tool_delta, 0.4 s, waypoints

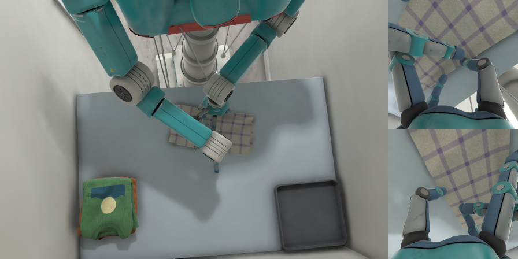R 56 1094 93, -3 99 12, 97 0 23, 38, tips 0 -26 123, 97 0 108, 0 26 123, -96 0 108. L 71 1092 206, 0 99 -12, -100 1 8, 38, tips 0 26 123, 97 0 108, 0 -26 123, -96 0 108. Base. Camera 1932, 0 99 13, 100 0 0

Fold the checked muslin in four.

R497500522501501499501t500500500i500500500m500499500r500500500 L498501521499499499501t500500500i500500500m500500500r500500500
